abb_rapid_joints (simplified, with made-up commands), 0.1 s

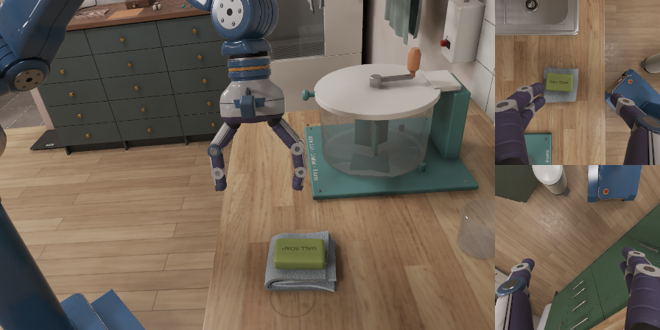R joints 160 29 95 -30 -64 -88, 522 -383 202, 1 0 -100, -2 100 0, 126, tips 0 -75 146, 12 74 147, -12 74 147. L joints 145 30 79 -7 -53 25, 629 370 166, 23 -25 -94, -74 -67 0, 98, tips 0 58 146, 12 -57 147, -12 -57 147. Torso joints 749. Camera 1020 58 527, -66 50 -55, 66 74 -13
T_ROB_R: MoveAbsJ [159.9,29.2,95.2,-30.3,-64.0,-88.2], v10, fine, tool0;
T_ROB_R: g_MoveTo 126.1;
T_ROB_R: Set_thumb [0.0,-74.9,145.6];
T_ROB_R: Set_index [11.5,73.6,146.7];
T_ROB_R: Set_middle [-11.5,73.6,146.7];
T_ROB_L: MoveAbsJ [144.7,29.7,79.4,-6.5,-52.6,25.3], v10, fine, tool0;
T_ROB_L: g_MoveTo 98.5;
T_ROB_L: Set_thumb [0.0,58.4,145.9];
T_ROB_L: Set_index [11.5,-57.2,146.9];
T_ROB_L: Set_middle [-11.5,-57.2,146.5];
Set_torso [748.9];

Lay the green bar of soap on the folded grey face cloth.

Stop;
